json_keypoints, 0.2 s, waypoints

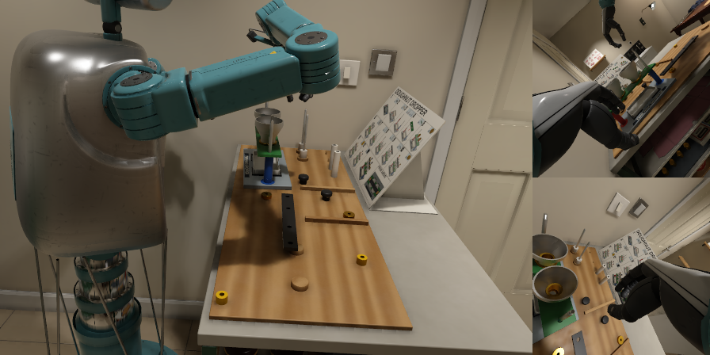R 520 -47 283, 0 -1 -100, 100 9 0, 26, tips 15 26 124, 21 68 125, 4 66 125. L 389 282 143, 30 -30 -90, -64 64 -43, 54, tips 15 -12 125, 21 -81 126, 4 -82 125. Base. Camera -124 -943 532, 49 77 -41, 86 -51 7
{"right": {"points": [520.7, -45.9, 402.9, 497.3, -48.9, 282.9, 543.4, -44.8, 282.8], "thumb": [15.4, 25.9, 124.0], "index": [21.0, 68.0, 125.4], "middle": [4.2, 66.3, 125.2]}, "left": {"points": [353.0, 317.9, 251.2, 365.2, 305.4, 126.8, 412.9, 258.0, 158.4], "thumb": [15.3, -12.1, 124.6], "index": [21.1, -81.2, 125.8], "middle": [3.9, -81.8, 125.4]}, "base": [0.0, 0.0, 0.000]}

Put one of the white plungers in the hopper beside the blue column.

{"right": {"points": [521.1, -46.3, 402.7, 501.9, -48.5, 282.8, 538.9, -44.8, 282.6], "thumb": [15.0, 27.1, 124.2], "index": [21.0, 67.0, 125.3], "middle": [4.3, 66.4, 124.5]}, "left": {"points": [355.7, 301.4, 251.4, 367.3, 290.5, 126.8, 415.4, 242.7, 157.7], "thumb": [15.6, -12.1, 124.6], "index": [21.1, -81.4, 125.8], "middle": [3.9, -81.8, 125.3]}, "base": [3.6, 5.1, 0.019]}
